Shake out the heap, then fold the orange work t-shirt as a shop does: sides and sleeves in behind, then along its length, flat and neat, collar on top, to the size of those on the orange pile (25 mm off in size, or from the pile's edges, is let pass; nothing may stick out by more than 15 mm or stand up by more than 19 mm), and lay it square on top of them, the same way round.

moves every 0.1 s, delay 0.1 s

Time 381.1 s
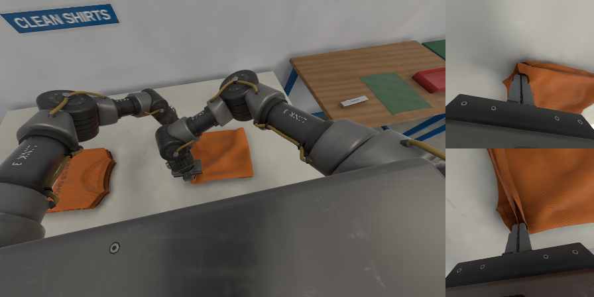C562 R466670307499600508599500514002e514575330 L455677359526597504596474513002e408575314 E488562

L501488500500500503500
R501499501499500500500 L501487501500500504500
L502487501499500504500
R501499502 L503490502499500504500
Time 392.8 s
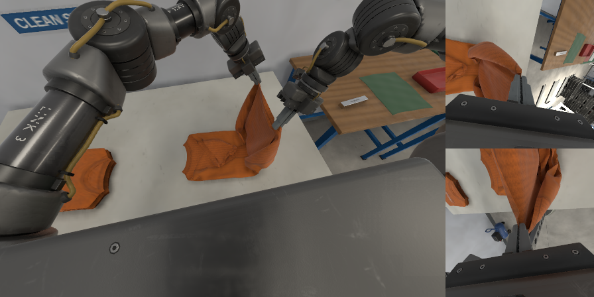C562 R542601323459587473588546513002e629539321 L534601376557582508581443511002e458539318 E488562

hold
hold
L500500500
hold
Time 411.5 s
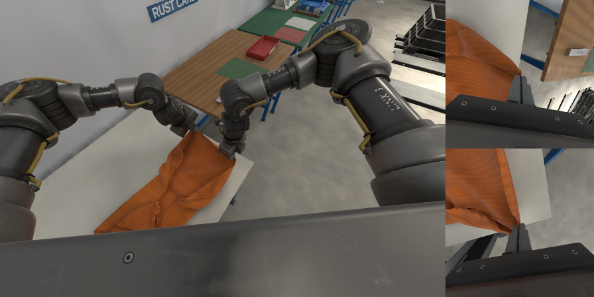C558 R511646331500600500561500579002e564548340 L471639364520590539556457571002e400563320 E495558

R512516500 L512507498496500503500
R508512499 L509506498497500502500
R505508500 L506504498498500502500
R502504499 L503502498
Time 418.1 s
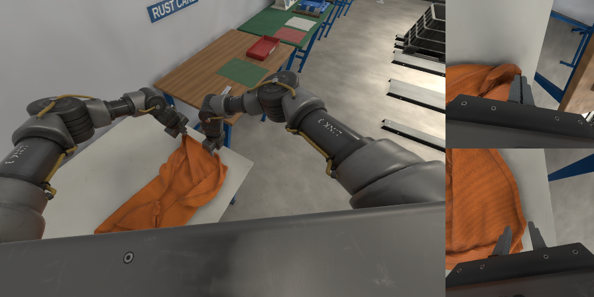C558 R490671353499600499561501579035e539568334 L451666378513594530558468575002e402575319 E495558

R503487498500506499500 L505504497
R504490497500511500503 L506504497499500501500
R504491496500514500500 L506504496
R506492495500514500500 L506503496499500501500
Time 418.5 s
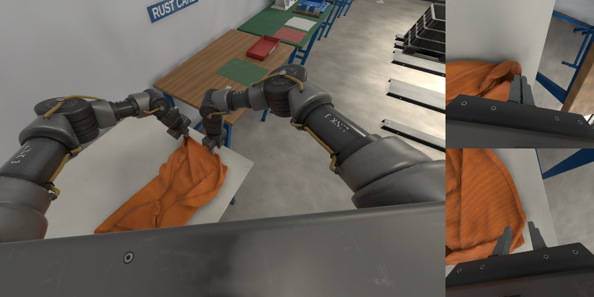C558 R492666352499600500571501570037e543566336 L454668377512595529558470575002e404576319 E495558

R506491494500514500500 L507503496498500501500
R507492494500514500500 L507503496
R507492493499514500500 L507503496
R507493493499514500500 L506503496
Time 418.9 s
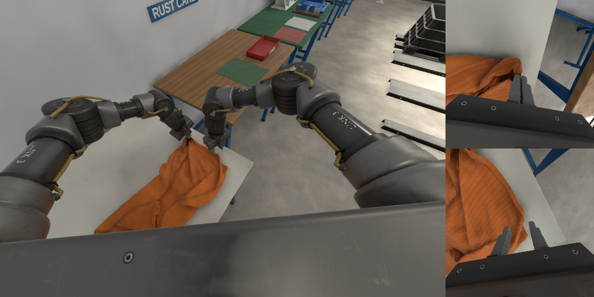C558 R495663350499600500584501555038e547565337 L456669376511596527559472576002e407577320 E495558

R506494492500514500500 L507502496499500501500
R507495492500514499500 L507502496
R507496491500514499500 L508502496499500501500
R507496492500514500500 L508503495
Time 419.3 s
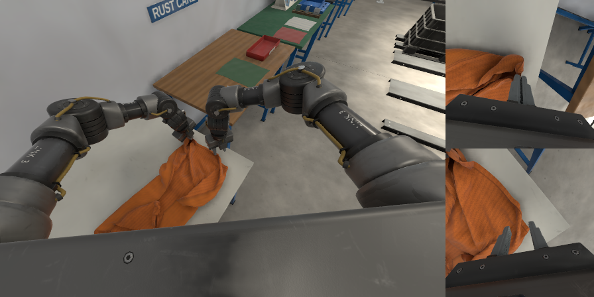C558 R497661346500600500593500537038e551566337 L459670374510596526559473576002e409578320 E495558

R507497492500514500500 L508502496499500501500
R506499492499514500500 L507502496
R505500493499514500500 L508503496
R505500493500515500500e505500501 L509503495499500501500
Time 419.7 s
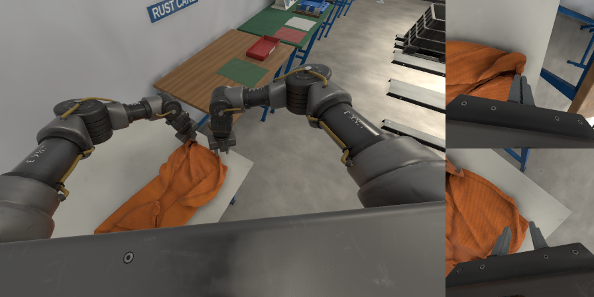C558 R500660343499600499599501517038e555567338 L462671372509596525559474576002e412579321 E495558

R505501493500515500500e504496501 L509503495e509499503
R505502493500516500500e504495501 L508502495499500501500
R505502492500516500500e503497501 L509502494
R504503492500515500500e504503500 L510502494499500500500
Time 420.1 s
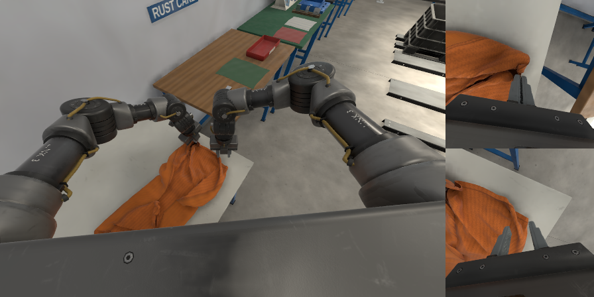C558 R502660340499600500600501495038e557565338 L466672370508597524559476577002e415579322 E495558

R504504493500515500500 L509503494499500501500
R504504493499515500500 L509502495499500501500
R504506491499515500500 L510503494499500501500
R504506492500515500500 L511502494
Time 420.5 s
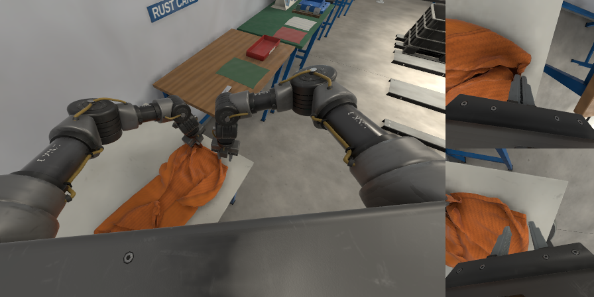C558 R503662337499600499596501473038e559568338 L470673368507597523560477577002e418579322 E495558

R503507492500516499500e501503499 L510502494499500501500
R503507492500515499500e498498500 L510502494
R502507493500514500500e499500500 L510502494499500501500
R502507493500512500500 L508502494
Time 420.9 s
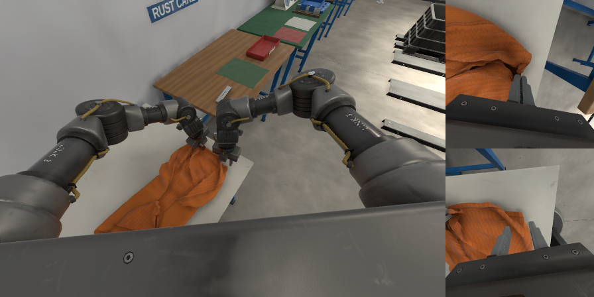C558 R505665334500600500588500453038e559570337 L474674366506597522560479577002e422581322 E495558

R503506495500509500500 L507501496499500500500
R502504497500506500500 L505501498499500500500
R501502498500503500500
R500501499
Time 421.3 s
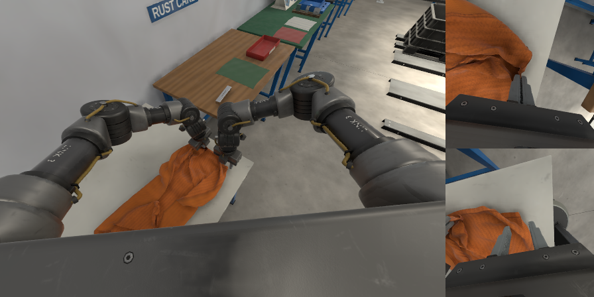C558 R505667333500600500583500445038e560572337 L476674365506598521560479577002e424581322 E495558

hold
hold
R500502500
R500505501
R501509502
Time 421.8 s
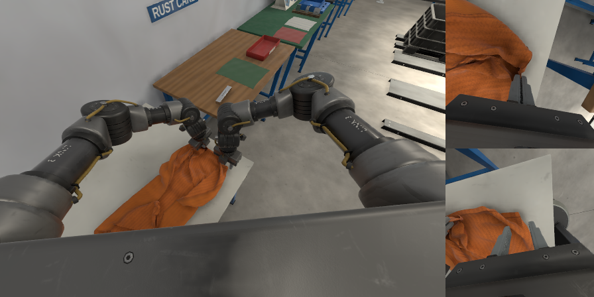C558 R505668333500600500583500445038e560572337 L476675365506598521560479577002e424581322 E495558

R501512502500501500496
R501515503
R500517504500500500494
R501516503
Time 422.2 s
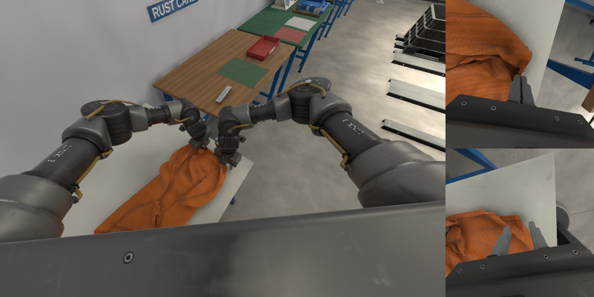C558 R506673334500600499583500444038e559576336 L476674365506598521560479577002e424581322 E495558

R501514502501500500500
R501510502
R500507502
R500504501
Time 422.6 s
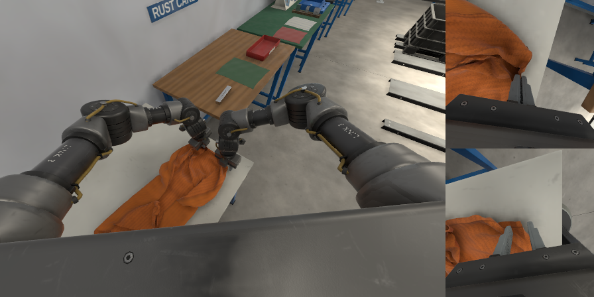C558 R506678335500600500583500444032e559579335 L476674365506598521560479577002e424581322 E495558

hold
R500500500
hold
hold
hold
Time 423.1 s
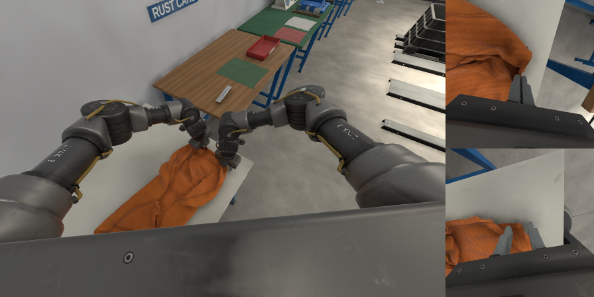C558 R506679335500600500583500444032e559579335 L476674365506598521560479577002e424581322 E495558

R500501500
R500503500
R500505499
R500505499
R500505499
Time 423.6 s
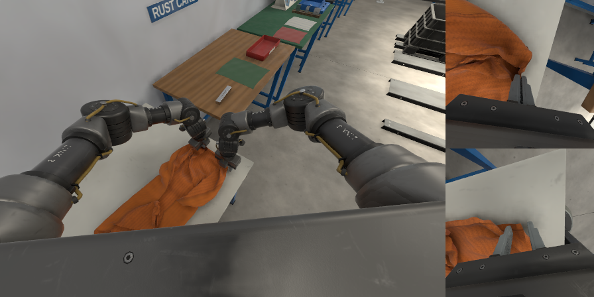C558 R506681335500600500583500444032e558581334 L476674365506598521560479577002e424581322 E495558

R500505500
R500505500
R500505500
R500506500
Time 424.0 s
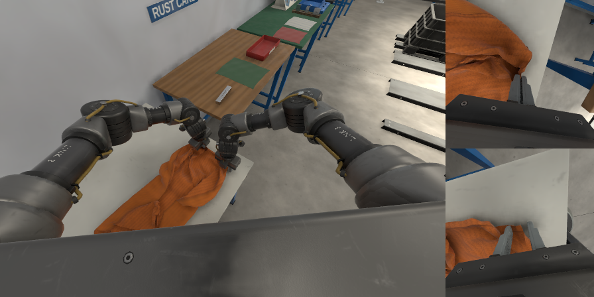C558 R506683335500600500583500444032e558582334 L476674365506598521560479577002e424581322 E495558

R500506500
R500500500
hold
hold
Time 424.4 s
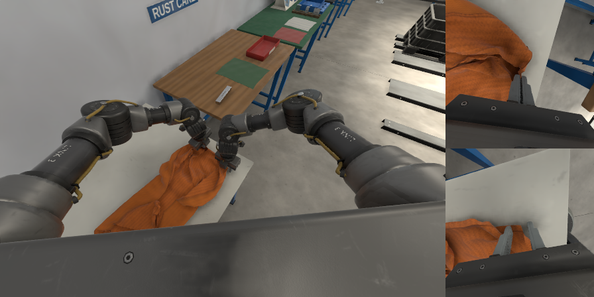C558 R506683335500600500583500444032e558582334 L476675365506598521560479577002e424581322 E495558

hold
hold
hold
hold
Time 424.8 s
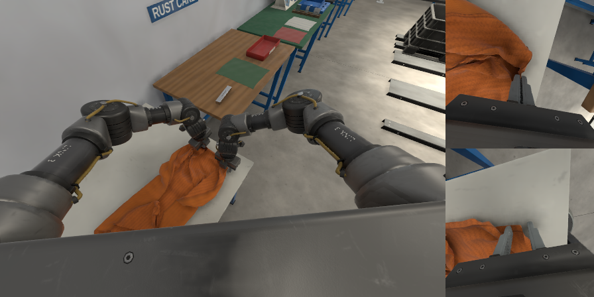C558 R506683335500600500583500444032e558582334 L476674365506598521560479577002e424581323 E495558

R501500500500500500493
hold
hold
hold
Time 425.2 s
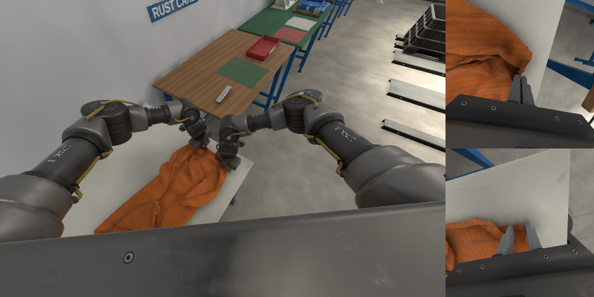C558 R506683335500600500583500444025e558582334 L476674365506598521560479577002e424581322 E495558

R500501500500500499493
hold
R500501500499500500494
R500502500
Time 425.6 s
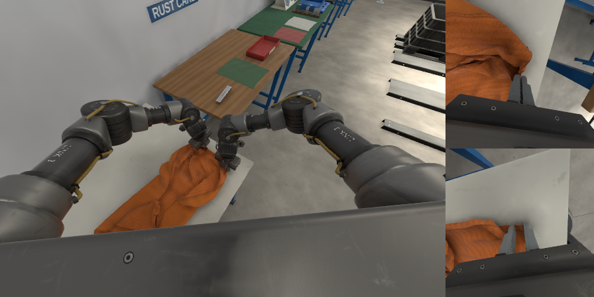C558 R506683335500600500583500444012e558582334 L476674365506598521560479577002e424581322 E495558

R500502499500500500500
hold
R500502500500500500496
hold
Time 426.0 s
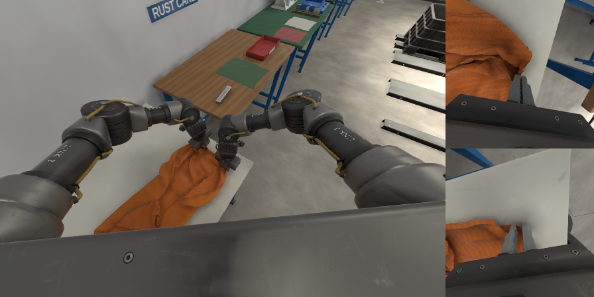C558 R506683335500600500583500444007e558582334 L476674365506598521560479577002e424581322 E495558

R501502500500500500497
hold
R501503499
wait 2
R501502500
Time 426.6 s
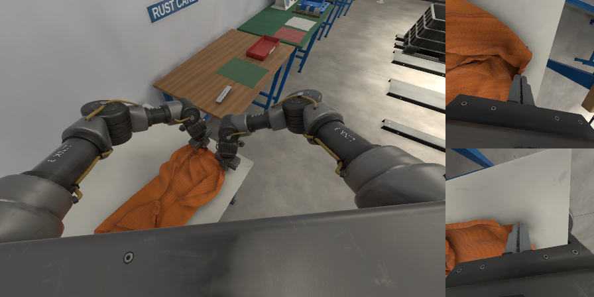C558 R506683335500600500583500444003e558582334 L476674365506598521560479577002e424581322 E495558

hold
hold
R501503499
hold
R501502499
hold
hold
hold
R501503500
hold
R501502500
hold
hold
hold
R501503500
hold
hold
R501502500
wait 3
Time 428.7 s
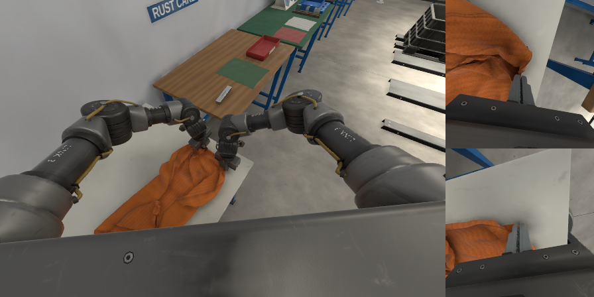C558 R506683335500600500583500444003e558582334 L476674365506598521560479577002e424581322 E495558

R501503500
hold
hold
R501502500
hold
hold
hold
R501503500
hold
hold
R501502500
hold
hold
R501503500
hold
R501502500
hold
hold
hold
R501503500
hold
hold
R501502500
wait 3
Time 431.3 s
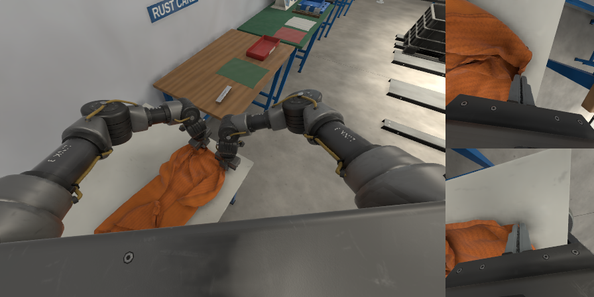C558 R506683335500600500583500444003e558582334 L476674365506598521560479577002e424581322 E495558

R501503500
hold
hold
R501502500
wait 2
R501500500
R502498500500500499500
R503495500
R503492500
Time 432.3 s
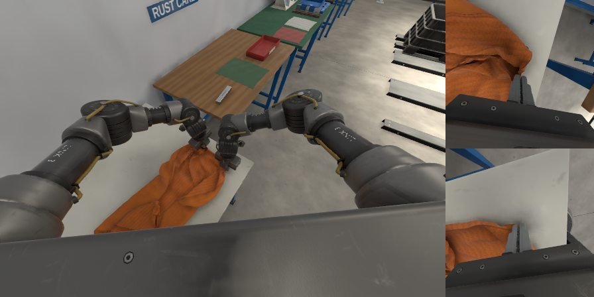C558 R506682335500600500583500444003e558582334 L476674365506598521560479577002e424581322 E495558

R505491500
R506491500
R507491500
R508492501
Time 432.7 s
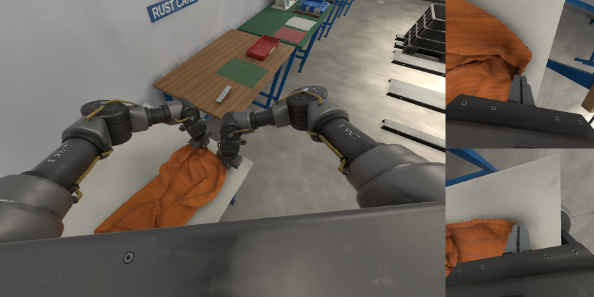C558 R509678335500600500583500444003e561579335 L476674365506598521560479577002e424581322 E495558

R510493501
R512494501
R512496501
R510497500
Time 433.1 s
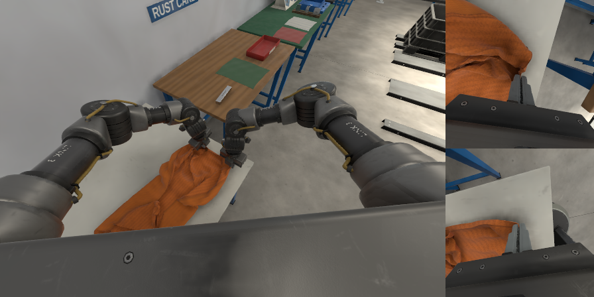C558 R513676336500600500583500444003e566577335 L476674365506598521560479577002e424581322 E495558

R508498500
R506499501
hold
R501500500
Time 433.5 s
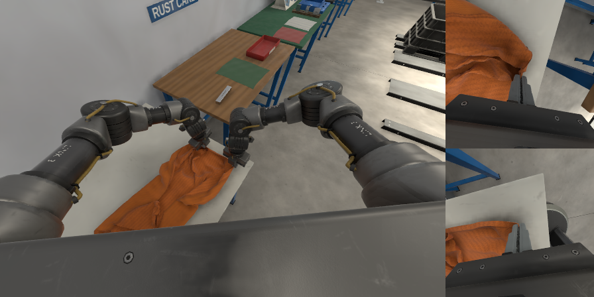C558 R515675336500600500583500444003e568577336 L476674365506598521560479577002e424581322 E495558

hold
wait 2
R502500499 L502500499
R504500499 L503500497
R506500498 L505500496
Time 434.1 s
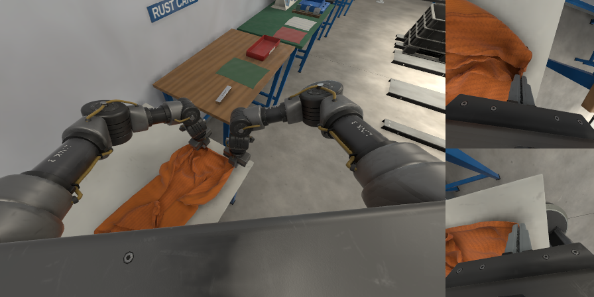C558 R516675335500600500583500444003e569577335 L477675364506598521560479577002e424581322 E495558

R507500498 L507500495499500501500
R508501497 L509500493
R509501497 L510500492499500501500
R510501496 L511500492
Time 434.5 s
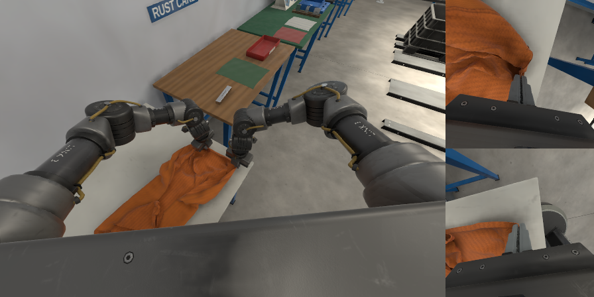C558 R519676334500600500583500444003e572577335 L480675362505598520560481578002e427582322 E495558

R511500497 L511500492499500501500
R510500497 L510500492
R508500498 L509500494499500501500
R506501498 L506500495
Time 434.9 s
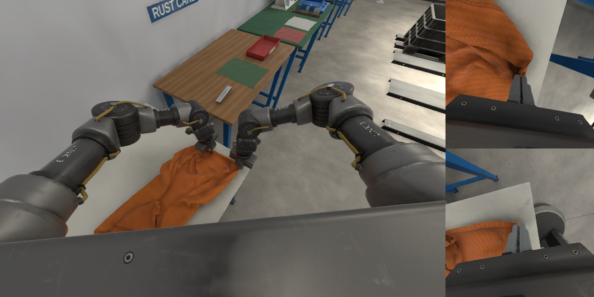C558 R523676333500600500583500444003e576577335 L484675359504598519560482578002e430582323 E495558

R504501498 L504500497
L502500498
hold
hold
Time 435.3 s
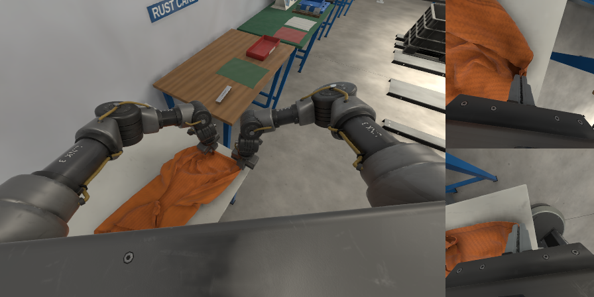C558 R524676333500600500583500444003e577577335 L485675358504598519560482578002e431582322 E495558

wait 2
L498497501
L496494502
L494489503
L492486504
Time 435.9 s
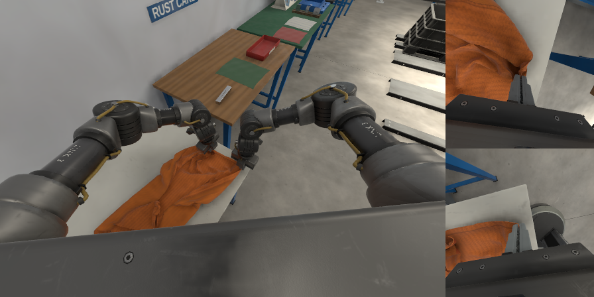C558 R524676333500600500583500444003e577577335 L484672358504598519560482578002e430581323 E495558

L490483504
L489483503
L488484503
L488485503
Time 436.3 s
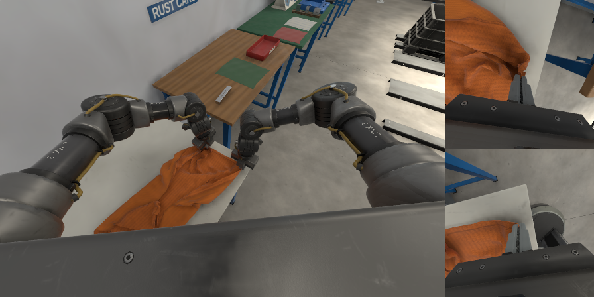C558 R524676333500600500583500444003e577577335 L480665360504598519560482578002e425577324 E495558

L488488501499501501500
L487491499
L486492497498500501500
L485493494498499502500
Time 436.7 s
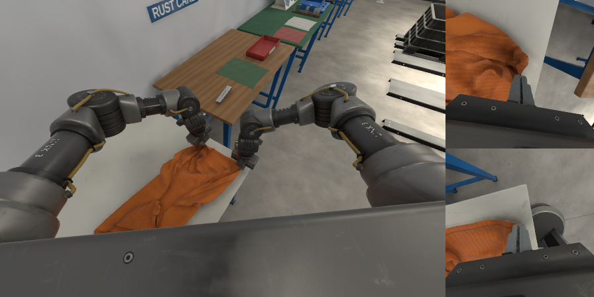C558 R524676333500600500583500444003e577577335 L474661360503598518561484578002e420574324 E495558

L483493491497500502500
L482494488497500502500e486488500
L483496488e487484501
L485497488498500502500
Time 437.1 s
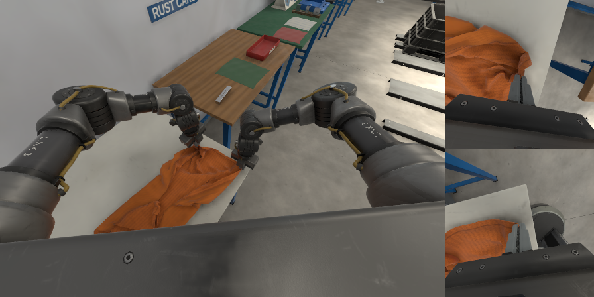C558 R524676333500600500583500444003e577577335 L467659356501599515561487578002e415569324 E495558

L488499490
L491500493
L495500496
hold
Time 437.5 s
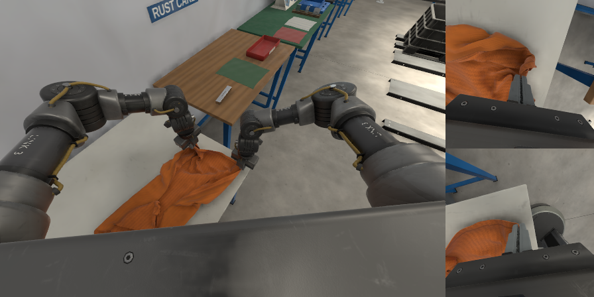C558 R524676333500600500583500444003e577577335 L463659353500599514561489578002e411568323 E495558

hold
hold
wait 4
L500501497
L499503495499500501500
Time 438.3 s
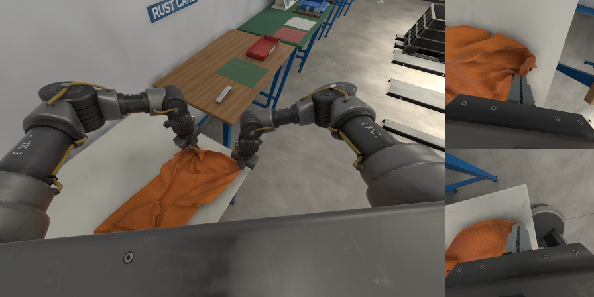C558 R524676333500600500583500444003e577577335 L464659353500599514561489578002e411568323 E495558

L498504492
L498505490498500501500e501497501
L497507488498500501500e502494502
L498508487498500501500e502497501
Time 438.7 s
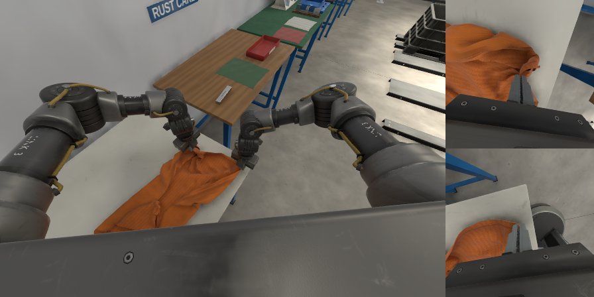C558 R524676333500600500583500444003e577577335 L463660349498599512561491579002e412568324 E495558

L498509486498500501500
L499509487498500502500
L499510487498500502500
L500510488498500502500
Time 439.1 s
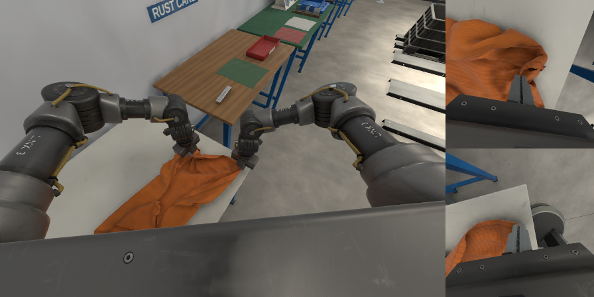C558 R524676333501600500583500444003e577577335 L462664344496599510562495579002e412570323 E495558

L500511488498500502500
L501511488498500502500
L502510489498500501500
L502509491498500501500
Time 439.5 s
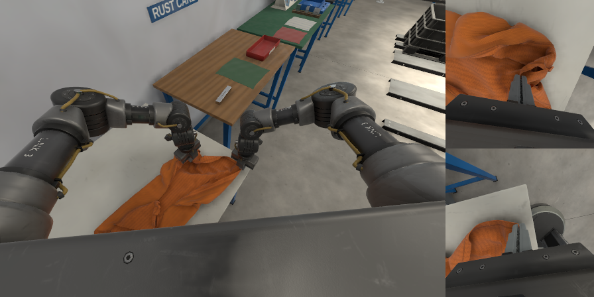C558 R524676333500600500583500444003e577577335 L462669339494600507562498579002e414573323 E495558

L502507493
L501505495499500501500
hold
L500501499
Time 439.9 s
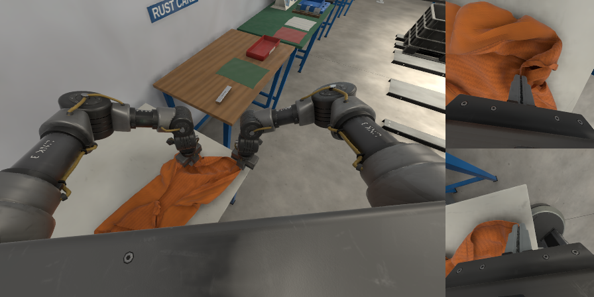C558 R524676333500600500583500444003e577577335 L463672337493600505562500579002e415575323 E495558

hold
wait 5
L500501499
L500502499499500499500
L499504499
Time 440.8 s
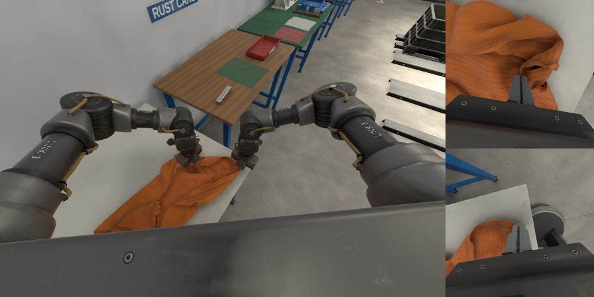C558 R524676333500600500583500444003e577577335 L463672336493600505562500579002e415575323 E495558

L499505499499500498510
L499505498499500498505
L500503499499500498513
hold
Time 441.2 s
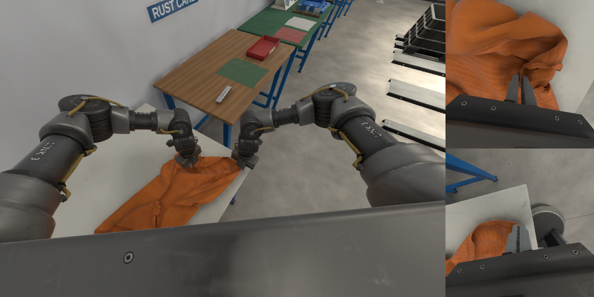C558 R524676333500600500583500444003e577577335 L463674336496600503562500579004e413577322 E495558

hold
hold
L500500500500500500511
hold
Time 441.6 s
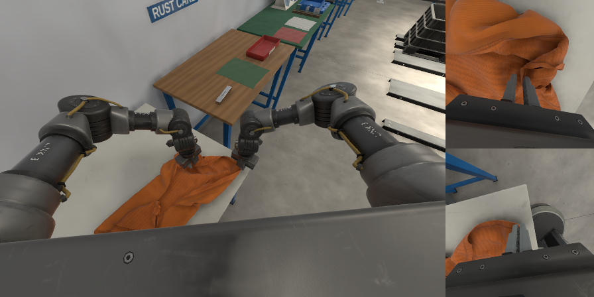C558 R524676333500600500583500444003e577577335 L463674336496600503562500579026e413577322 E495558

L500500500500500500510
L501500500
L501499501
L501496501
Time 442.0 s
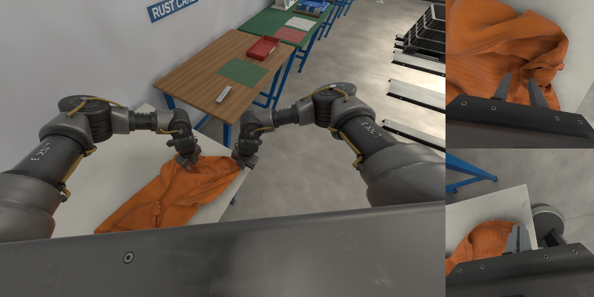C558 R524676333500600500583500444003e577577335 L463674336496600503562500579036e413577322 E495558

L501491502
L501485502
L500482503
L501482503e501482505
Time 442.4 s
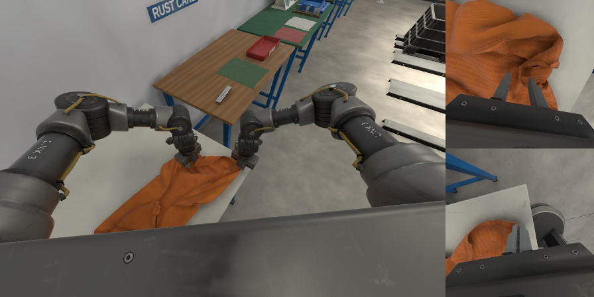C558 R524676333500600500583500444003e577577335 L463669337496600503562500579036e413573323 E495558

L501485503500502500500e502482505
L501488504499507500500
L501492505499513500500
L502494507499516500500
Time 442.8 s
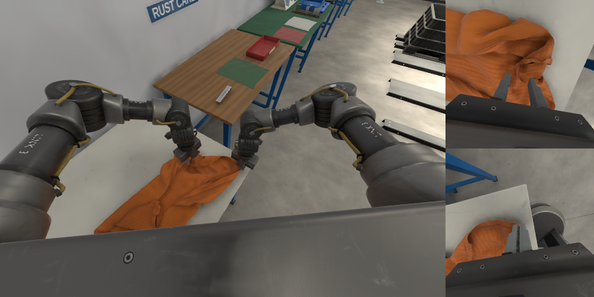C558 R524676333500600500583500444003e577577335 L464664339497600503569500573036e413567324 E495558

L502495508499517499503
L503495509499517499500
L502495510499517499500
L503495511499517500500
